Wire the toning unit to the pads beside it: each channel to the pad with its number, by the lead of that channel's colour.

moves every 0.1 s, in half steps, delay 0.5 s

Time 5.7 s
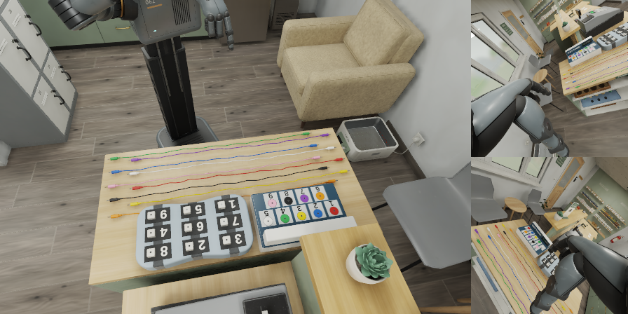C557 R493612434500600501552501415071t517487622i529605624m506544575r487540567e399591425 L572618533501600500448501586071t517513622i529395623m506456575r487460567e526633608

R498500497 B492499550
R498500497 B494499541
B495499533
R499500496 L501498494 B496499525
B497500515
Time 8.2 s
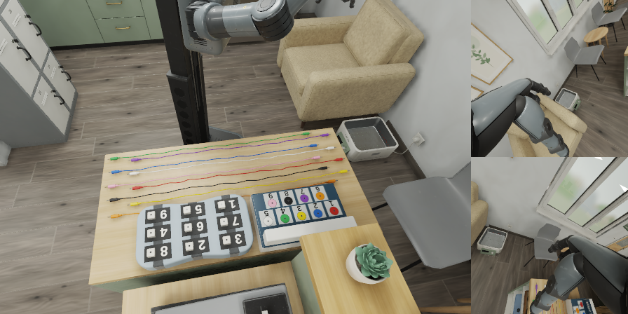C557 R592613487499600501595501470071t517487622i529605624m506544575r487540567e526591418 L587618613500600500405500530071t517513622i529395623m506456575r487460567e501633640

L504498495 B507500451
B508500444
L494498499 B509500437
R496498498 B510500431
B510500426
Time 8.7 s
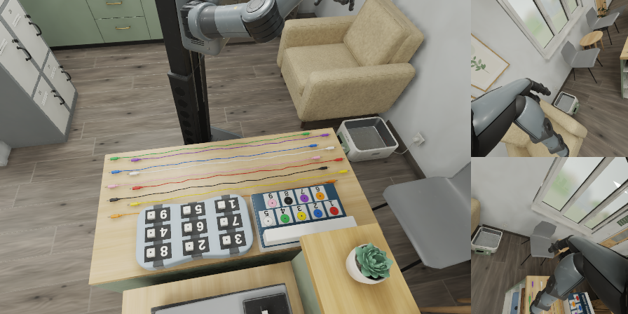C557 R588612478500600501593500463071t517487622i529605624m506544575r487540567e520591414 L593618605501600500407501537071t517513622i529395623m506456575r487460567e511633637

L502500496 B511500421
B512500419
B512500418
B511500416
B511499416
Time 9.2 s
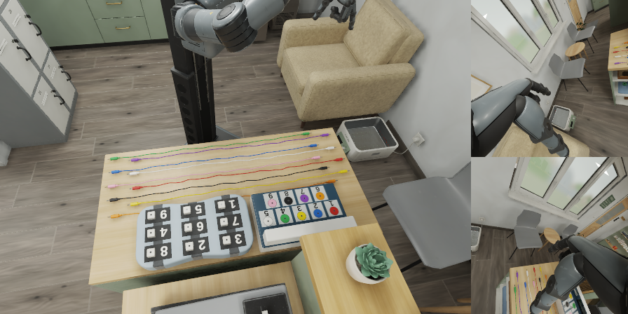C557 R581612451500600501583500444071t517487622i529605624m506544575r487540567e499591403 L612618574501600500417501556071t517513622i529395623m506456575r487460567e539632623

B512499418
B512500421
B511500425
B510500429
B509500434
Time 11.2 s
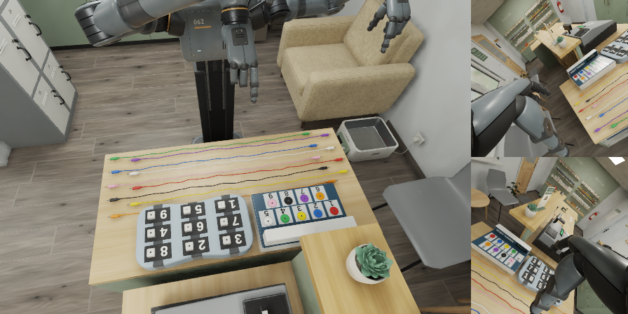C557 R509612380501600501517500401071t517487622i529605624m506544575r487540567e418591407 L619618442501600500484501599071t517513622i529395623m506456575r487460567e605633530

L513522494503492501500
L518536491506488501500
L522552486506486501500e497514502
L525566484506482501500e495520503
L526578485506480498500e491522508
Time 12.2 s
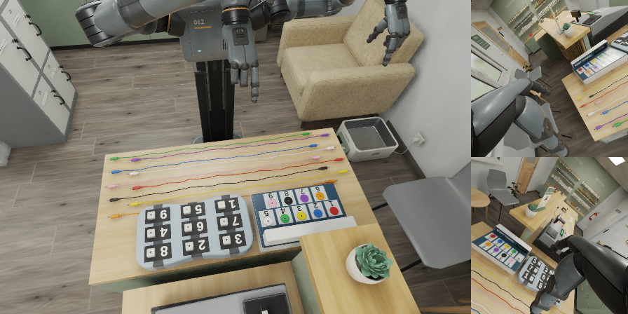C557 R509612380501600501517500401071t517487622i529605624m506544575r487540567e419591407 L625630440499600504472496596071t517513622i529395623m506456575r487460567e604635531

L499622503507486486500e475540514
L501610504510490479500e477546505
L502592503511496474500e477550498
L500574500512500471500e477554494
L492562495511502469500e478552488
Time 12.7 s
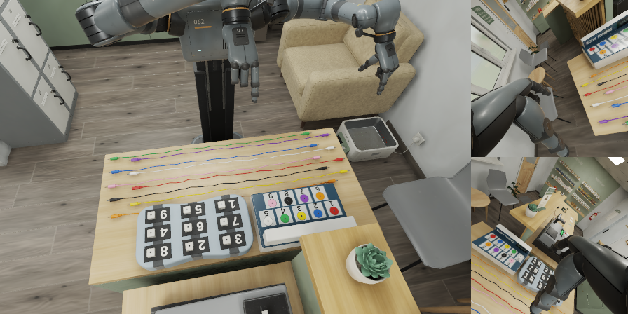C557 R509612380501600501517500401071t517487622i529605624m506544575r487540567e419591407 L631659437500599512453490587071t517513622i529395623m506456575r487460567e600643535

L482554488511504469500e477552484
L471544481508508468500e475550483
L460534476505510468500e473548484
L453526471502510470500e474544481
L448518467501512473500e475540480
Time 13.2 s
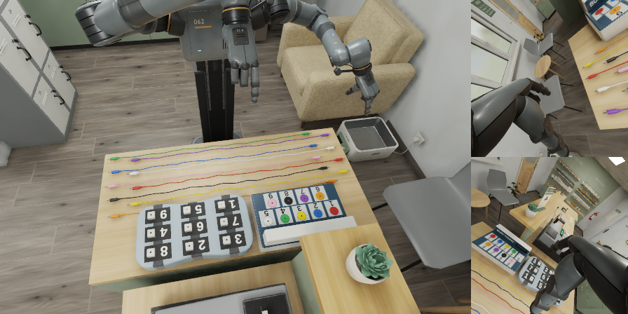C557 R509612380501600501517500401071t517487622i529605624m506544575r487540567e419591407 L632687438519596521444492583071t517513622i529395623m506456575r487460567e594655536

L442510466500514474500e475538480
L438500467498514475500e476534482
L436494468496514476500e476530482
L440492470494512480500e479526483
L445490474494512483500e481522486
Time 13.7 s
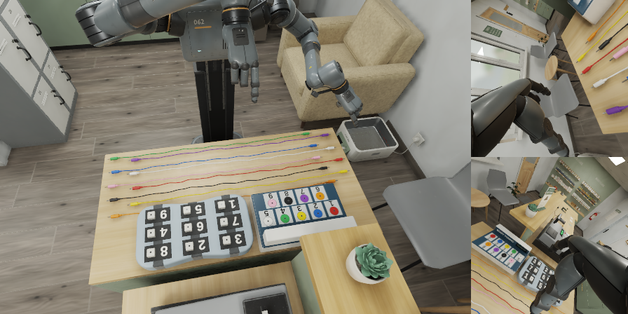C557 R509612380500600501517500401071t517487622i529605624m506544575r487540567e419591407 L624699433547585525449503586071t517513622i529395623m506456575r487460567e587669531

L450488478495510484500e485518488
L459488481494508487500e488512489
L468490487496506491500e490510492
L478492493497504495500e492506495
L491496497e497504499
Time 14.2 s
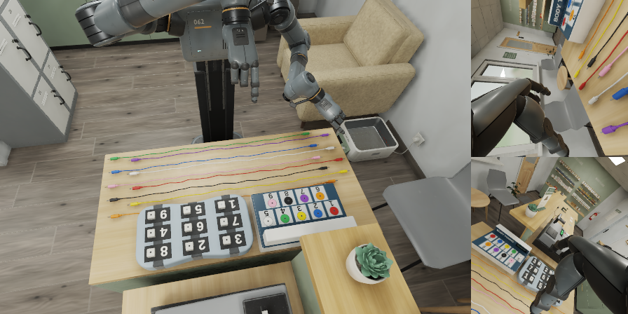C557 R509612380501600501517500401071t517487622i529605624m506544575r487540567e419591407 L608698423568572516462515591071t517513622i529395623m506456575r487460567e581678525

L497500499500502500500
L500500500
hold
hold
hold
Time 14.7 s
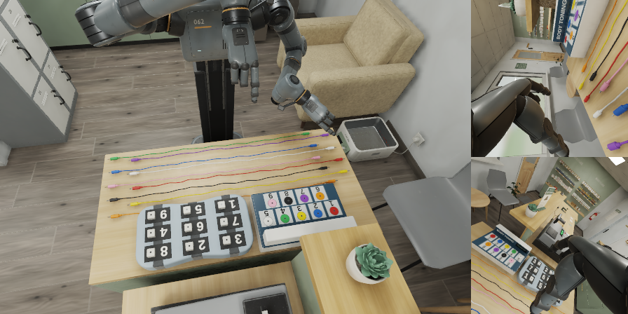C557 R509612380501600501517500401071t517487622i529605624m506544575r487540567e419591407 L598695419576564508471523593071t517513622i529395623m506456575r487460567e577681522

R503502501501500497500
R507508500505500492500
R511514502508502487500
R516520502511504481500
R521524503516504473500
R524526504519506466500e480534494
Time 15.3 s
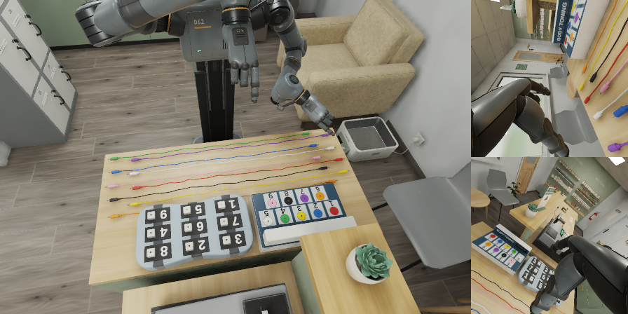C557 R509612380501600501517500401071t517487622i529605624m506544575r487540567e419591407 L598695419576564507472523593071t517513622i529395623m506456575r487460567e577682523

R528526506524508460500e473538496
R530526509531512456500e475548495
R533524510535514451500e473556496
R532518508542518447500e468562499
R526512507548522442500e466568503
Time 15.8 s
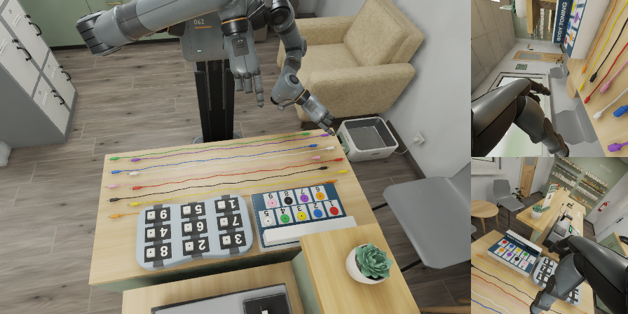C557 R514617382519598511515508402071t517487622i529605624m506544575r487540567e417597405 L598695419576564507472523593071t517513622i529395623m506456575r487460567e577682523

R518504502553528439500e461570509
R511494495560532435500e458574516
R501486487566534433500e455574522
R488484474572536431500
R472482461577540431500
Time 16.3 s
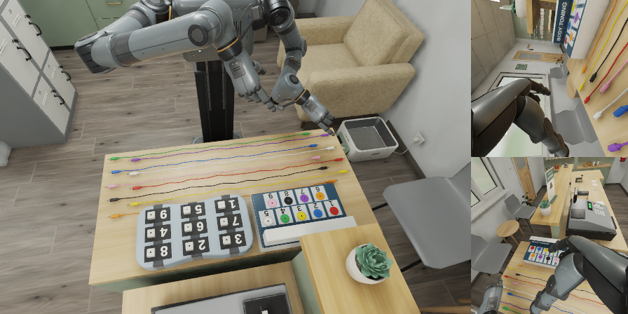C557 R524622385562571534511535407071t517487622i529605624m506544575r487540567e410610404 L598695419576564507472523593071t517513622i529395623m506456575r487460567e577682523

R455484448581542430500e455574544
R435490437583542429500e450564552
R417500428586544427500e454566558
R398514421586546427500e456562564
R381530420585546426500e458556571
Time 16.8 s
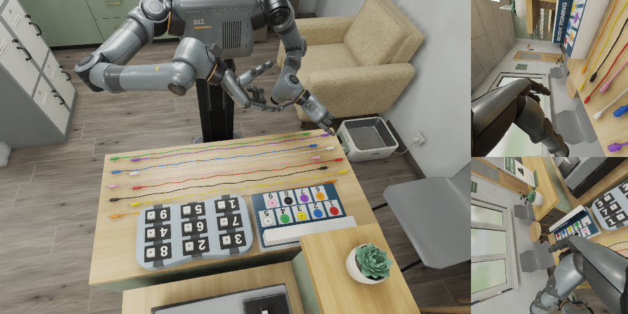C557 R526616380596496529521577439071t517487622i529605624m506544575r487540567e398630409 L598695419576564507472523593071t517513622i529395623m506456575r487460567e577682523

R366548422583548422500
R352566430580550422500
R343580442576552422500
R340592459568552425500e466524579
R336604475564556425500e469516580
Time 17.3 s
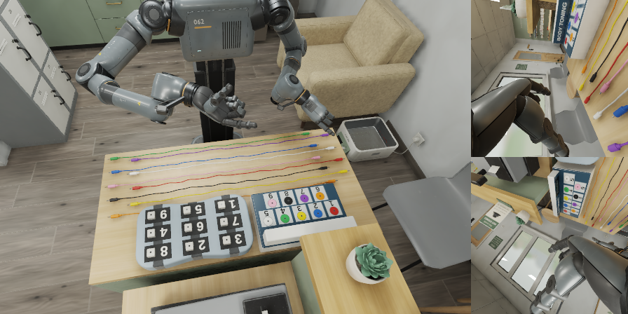C557 R502614358569439460563577490071t517487622i529605624m506544575r487540567e385648423 L598695419576564507472523593071t517513622i529395623m506456575r487460567e577681523

R338610493556558428500e470508579
R345612515547558433500e475502576
R352610532541560438500e478496572
R360602546535562444500e480490565
R372596557529560450500e484488560
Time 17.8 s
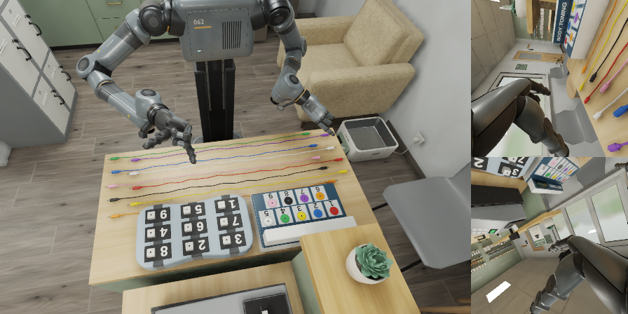C557 R457637340495468405597520488071t517487622i529605624m506544575r487540567e374658445 L598695419576564507472523593071t517513622i529395623m506456575r487460567e577682523

R385588565524558456500e487486556
R399576568519554464500e488484548
R408566572516552470500e490482543
R422556570512548475500e492482536
R433546565509542480500e495484532
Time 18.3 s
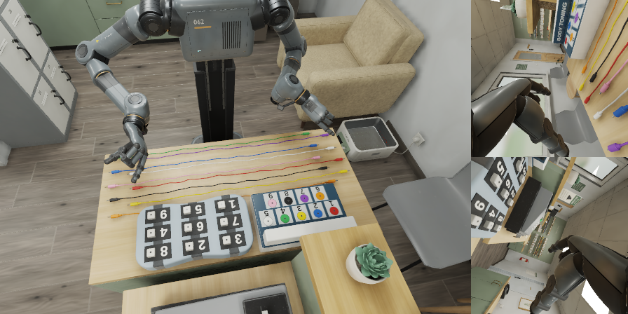C557 R414668348442526423575479437071t517487622i529605624m506544575r487540567e367657466 L598695419576564507472523593071t517513622i529395623m506456575r487460567e577682522

R446536559507536486500e496486527
R456526550505530490500e497488521
R467520538503524493500e497490514
R478514529502518496500e498494508
R488508518503510498500e499496506
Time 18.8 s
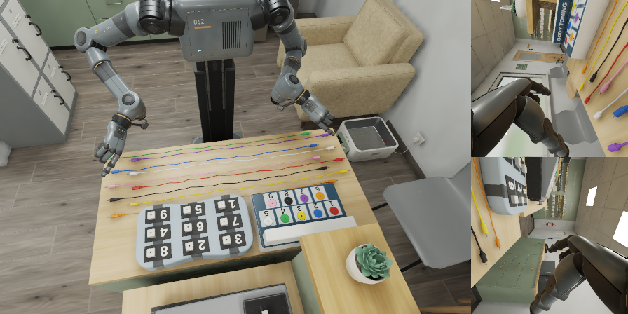C557 R388689368427557461529475408071t517487622i529605624m506544575r487540567e364652480 L598695419576564507472523593071t517513622i529395623m506456575r487460567e577682523

R494502506502504499500
hold
R500500500
hold
Rt500501500i500497501 Lt500499500i500503501
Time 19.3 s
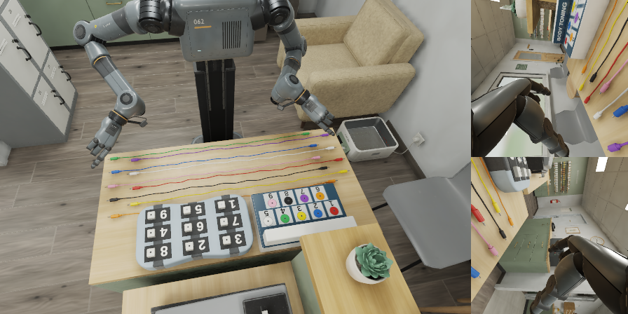C557 R378695381426564481505477403071t517487622i529605624m506544575r487540567e363649486 L598695419576564507472523593071t517513622i529395623m506456575r487460567e577681523

R501504504t500506502i499488502 L498504504t500494502i499512502
R499510510t500512502i499484499 L495510510t500488502i498516499
R500514514t500514501i499487497 L494514516t500486501i499513497
R498516516t500510499i499490490 L494516516t500490499i499510490
R498518516500498500500t500508494i499489486 L494516516t500492494i499511486
R498518516t500511486i499489488 L494516513t500489486i499511488
R498516516t500511486i499490494 L493516514t500489486i499511494
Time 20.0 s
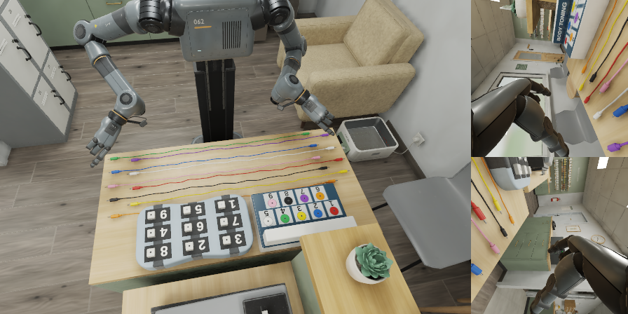C557 R378696381426564482504477403067t517488622i528600625m506544575r487540567e363649486 L598696419576564507472523593067t517512622i529400625m506456575r487460567e577681523

R498516516t500510489i499490498 L493516514t500490489i499510498
R498516516t500510496 L493516514t500490496i499507500
R497516514t500510499i500495500 L495516515t500490499i500505500
R497516514500498500500t500507500i500499500 L495516515t500493500i500501500
R498516516t501505498i500494497m500500498r500500498e498492508 L493516514t501495498i500507497m500500498r500500499
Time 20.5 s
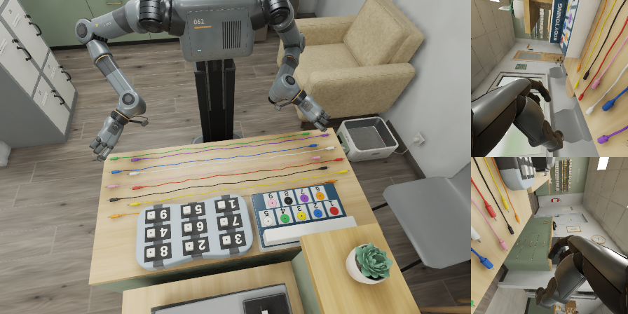C557 R377700386426564481505477403036t517508618i527577610m506544575r487540567e363649490 L596700423576564507472523593035t517492618i527423610m506456575r487460567e576680528

R498514516t500498499i500498500m500500499r500500499 L493516514t500502499i500502500m500500499r500501500
R499514513t500501500i500499501m500500501r500500501 L494516516t500499500m500500501
R500516514t499502501m500500501r500500501 L495516515t499498501m500500501r500500501
R498516516500498500500t500504500 L494514513t500496500
R498516516t501507498i500492497m500500499r500500499 L493516514t501493498i500507497m500500499r500499499
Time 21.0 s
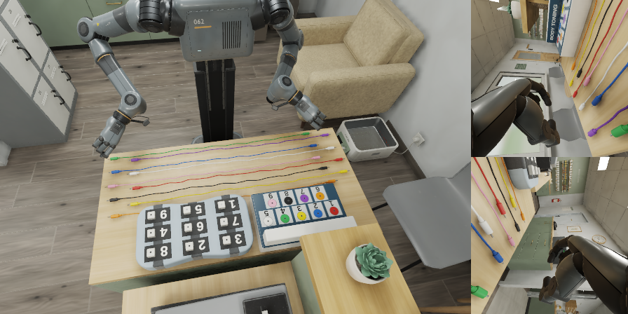C557 R377705390426564481505477403015t517524608i526567609m506544575r487540567e364649493 L594704427576564507472523593015t517476608i526433609m506456575r487460567e574678532

R497516514t500499500i500499500 L493516514t500501500i500499500r500500499
R497516514t500499500m500500501r500500501 L493514514t500501501i500498501m500500501
R498516516m500500501r500500501 L493516514m500500501r500500501
R499514513i500502500 L496514512
R499510510i500501500 L497510509
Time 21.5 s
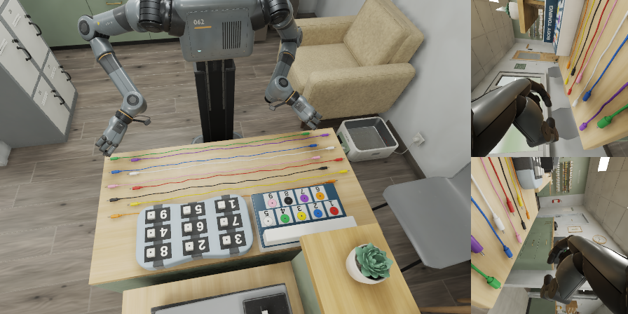C557 R376709394426564480506477403011t517527608i526565609m506544575r487540567e364648496 L592709431576564507472523593010t517473608i526435609m506456575r487460567e573677536

R499506506 L497506507
R499504503 L499504503
L501502502
hold
hold
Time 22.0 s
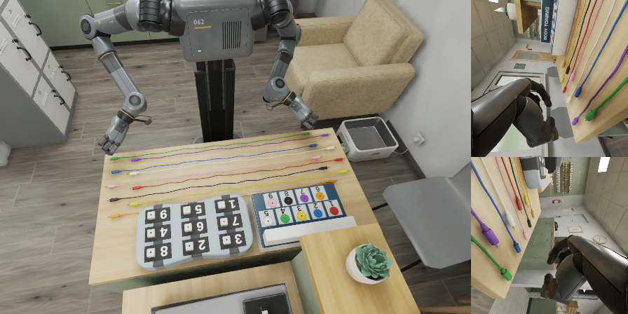C557 R376713397426564480506477403010t517528607i525564609m506544575r487540567e365648499 L590713435576564507472523593010t517472608i526435609m506456575r487460567e572675539

R497522502 L501522502499502498500
R493544504e506518494 L504546502499504498500e509494499
R492552503e507522493 L507558503500506500500
R492554503500500500500e510526493 L507558503500506500500
R493552504 L504550502500506500500
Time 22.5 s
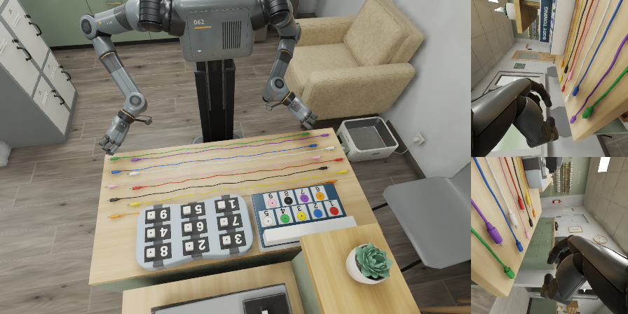C557 R375714398426564480506477403010t517528607i526564609m506544575r487540567e365648499 L590714436576564507472523593010t517472608i526435609m506456575r487460567e571675539

R495546503 L503540501
R497536502 L501532502
R498528501 L500526500
R500522500 L498520501
R500520500 L499516503
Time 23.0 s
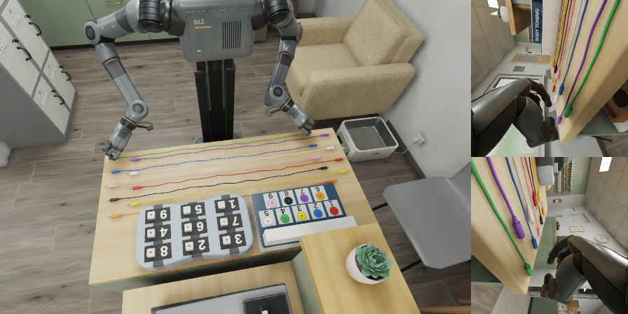C557 R374726399426564480506477403010t517528607i526564609m506544575r487540567e367653498 L591727436577564504476523594010t517472608i526435609m506456575r487460567e573674539

R500512500
L501504502
Rt501500501
hold
Rt501502501i500497500 Lt501497500i500503500
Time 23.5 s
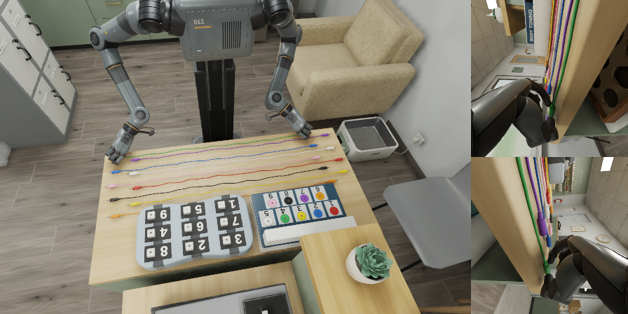C557 R373735400426564480506477403010t517528607i526564609m506544575r487540567e370659497 L592734437577564503477523594010t517472608i526435609m506456575r487460567e573675537

R497502499500502500500t501504501i500495500 L503502498t501495500i500505500
L506502494i500505500
R496502498i500495500 L505500492i499505500
Rt501502500i500495500 Lt500499500i500505500
Rt500502500 Lt500503500i500500499
Rt500499499i500499500 L501502502t500500499i500501499m500500498r500500498
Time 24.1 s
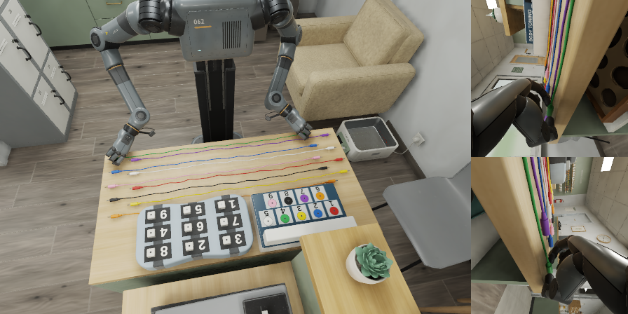C557 R373736400426564480506477403008t516529607i525563609m506544575r487540567e370659497 L592735437577564503477523594007t517470607i525437609m506456575r487460567e572676537

Rt501501499i500498499m500500498r500500499 Lt501497498i500502498m500500497r500500497
Rt501503498i500497498m500500497r500500497 Lt501498499m500500497
Rm500500497 Li500503499m500500497r500500497
Rt500504499i499496499m500500497r500500497 Lt500501500i500501500m500500497r500500497
Rt501505498i500494498m500500497r500500497 L500498500t500498500i500503500m500500497r500500497
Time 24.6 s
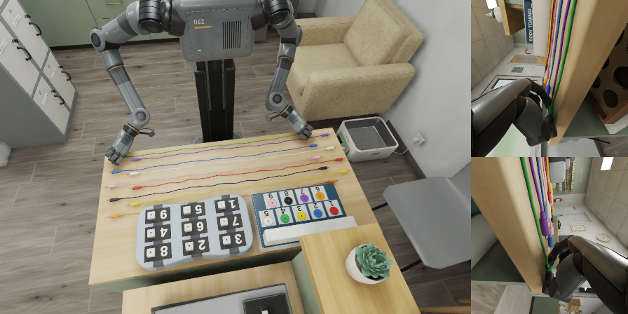C557 R373736399426564481505477403002t517533608i525558609m506544575r487540567e370660497 L592735436577564503477523594003t517468608i525442608m506456575r487460567e573676537

R499492503t501510496i499489495m500500497r500500497 L500488500t501493498i500507498m500500497r500500497
R501480502t503516492i499484490m500500497r500500497 L499476498498500501500t501492497i499507497m500500497
R503460493498500497500t503515493i499486491m500500497r500500497e488478500 L497458492496498505500m500500497r500499497
R507448488497504492500t503511495i499489494m500500497e484472498 L494442480494496509500t501492497i499508496m500500497
R514430474495508482500t502508497i499492496m500500497r500501497 L489426462489490517500m500500497r500499498
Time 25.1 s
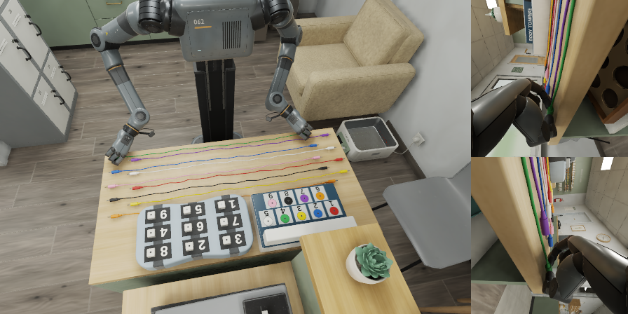C557 R373736399426564481505477403001t517533607i525558608m506544571r487540563e370660497 L592735436577564503477523594002t517468607i525442608m506456570r487459562e573676537

R523414459494512473500m500500497 L482410443484486527500t502492497m500499498r500499498e488530470
R528406451493514467500 L478404433480484532500e483542452
R531402444493514464500m500501498r500501499 L475404428479482533500e475552433
R536410438491514461500 L472414420477482534500e470558410
R541422431489518457500 L468426411475482538500e465558387
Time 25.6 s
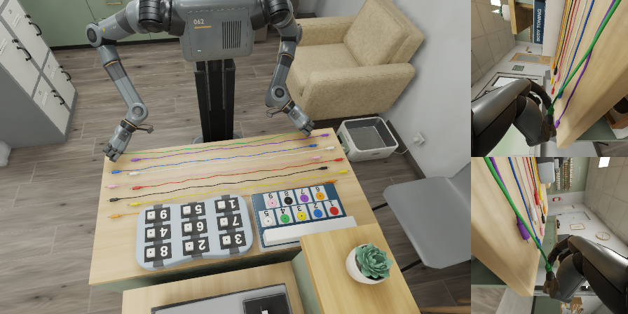C557 R374726398429567481502475403000t516534607i525557609m506544566r487540559e368655497 L591724433573568503473525593001t516467607i525444609m506456565r487459558e573675538

R546438420488520453500 L466444400474480541500e459550374
R552452411489520450500 L462460391472478542500e451536370
R553470409488520448500t503510496i499490494r500501500 L460476387472478542500t502490496i499510494e450522380
R554484407487520447500t503512495i499488493 L459490389472478545500t503488495i499511493e475504392
R554494407487520447500t503513494i499487492 L459498389472478545500t503486494i499513492e504490407
